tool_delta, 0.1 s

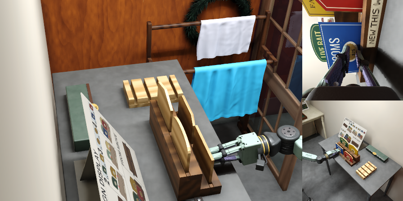R 203 949 937, -97 11 -23, 11 99 2, 16. Base. Camera 1006, 1 62 79, 100 -2 0

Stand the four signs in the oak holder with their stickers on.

R499495498481500500497 B500500500
